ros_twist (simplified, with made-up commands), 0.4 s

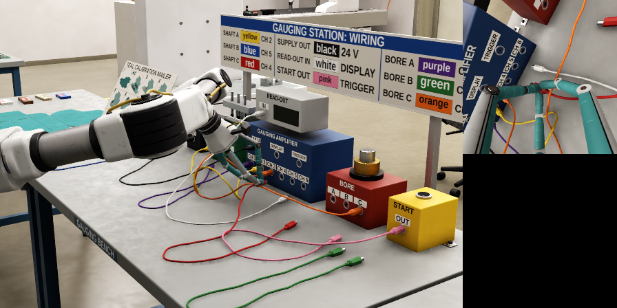R 745 -108 916, 64 7 -77, -76 -10 -64, 3, tips 0 -4 196, 9 0 198, -10 4 199. Base. Camera 61 -1521 1447, 38 88 -28, 92 -40 -1

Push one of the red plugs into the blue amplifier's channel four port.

twist: {linear: {x: 0.084, y: 0.083, z: -0.022}, angular: {x: 0.01, y: -0.15, z: -0.32}}
gripper: {position: 0.000}
thumb: {thumb_x: 0.000, thumb_y: 0.000, thumb_z: 0.000}
index: {index_x: 0.000, index_y: 0.000, index_z: 0.000}
middle: {middle_x: 0.000, middle_y: 0.000, middle_z: 0.000}
cmd_vel: {linear: {x: 0.000, y: 0.000}, angular: {z: 0.000}}
